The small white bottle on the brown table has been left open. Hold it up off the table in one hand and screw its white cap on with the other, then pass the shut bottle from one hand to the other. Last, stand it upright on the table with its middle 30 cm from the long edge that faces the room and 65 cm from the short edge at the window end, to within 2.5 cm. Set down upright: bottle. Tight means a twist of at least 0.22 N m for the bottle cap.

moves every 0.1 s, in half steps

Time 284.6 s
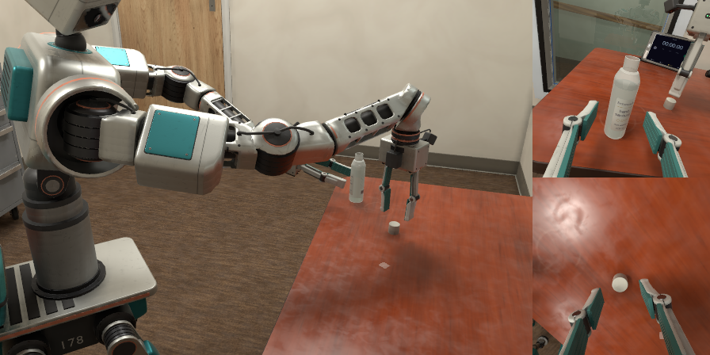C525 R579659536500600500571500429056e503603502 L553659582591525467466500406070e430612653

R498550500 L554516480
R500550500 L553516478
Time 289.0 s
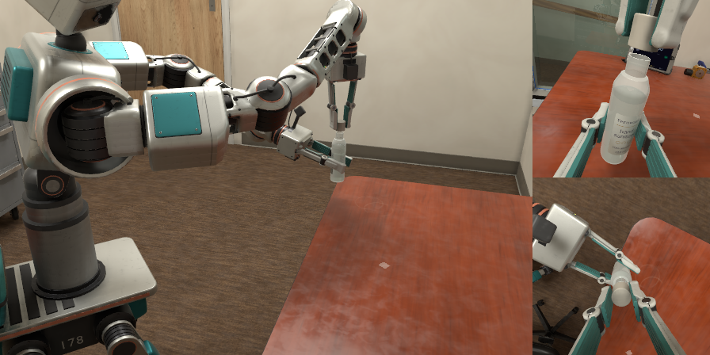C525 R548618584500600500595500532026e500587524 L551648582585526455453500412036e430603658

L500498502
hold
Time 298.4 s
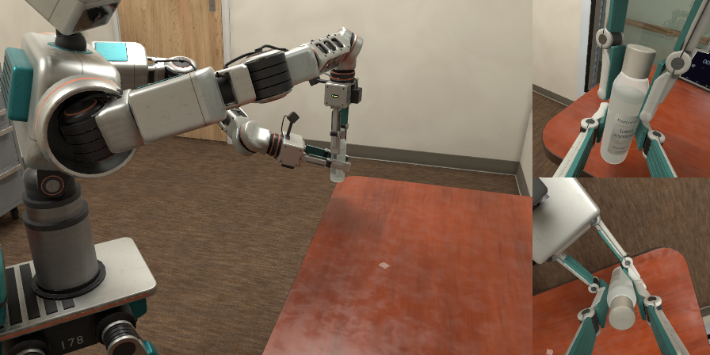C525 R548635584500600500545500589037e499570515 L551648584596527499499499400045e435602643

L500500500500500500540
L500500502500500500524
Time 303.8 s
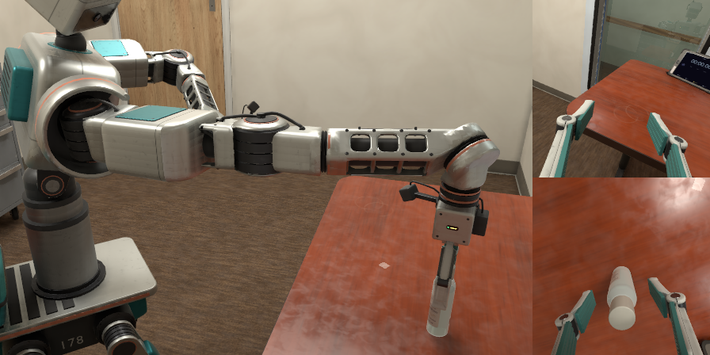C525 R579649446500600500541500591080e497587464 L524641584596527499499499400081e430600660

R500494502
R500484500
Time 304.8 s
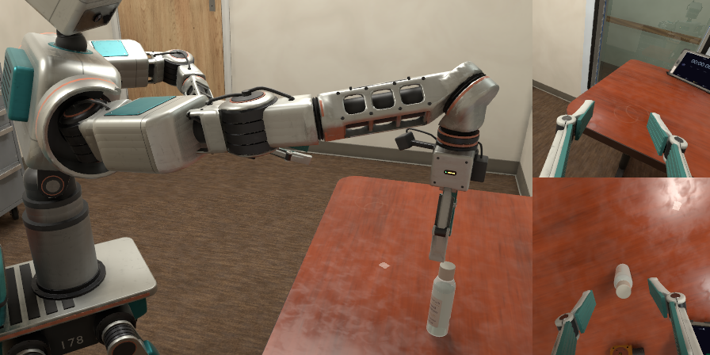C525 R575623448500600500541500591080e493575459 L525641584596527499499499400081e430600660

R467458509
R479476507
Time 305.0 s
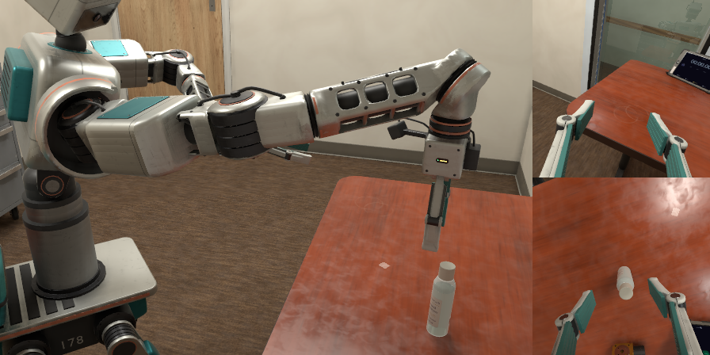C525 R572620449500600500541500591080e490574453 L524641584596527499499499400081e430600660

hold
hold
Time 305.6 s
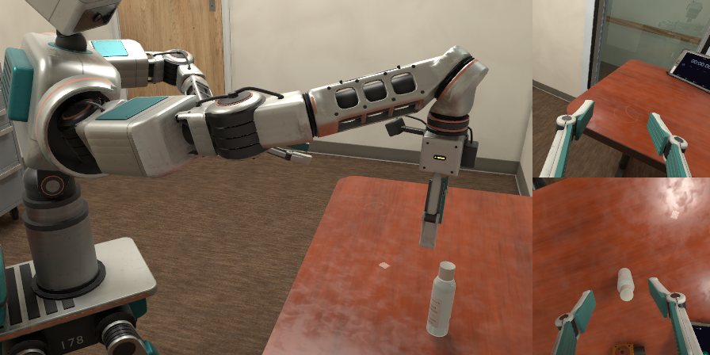C525 R571619449500600500541500591080e489573452 L525641584596527499499499400081e430600660

hold
hold
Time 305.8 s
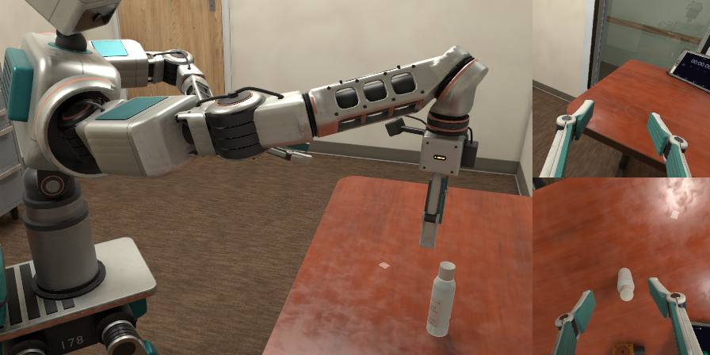C525 R571619449500600500541500591080e489573452 L525641584596527499499499400081e430600660

hold
hold
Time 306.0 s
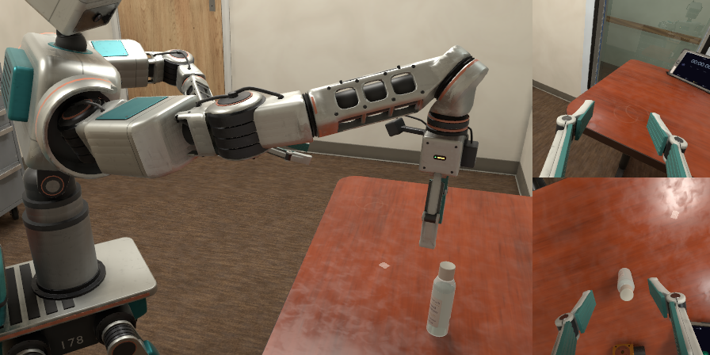C525 R571619449500600500541500591080e489573452 L525641584596527499499499400081e430600660

done
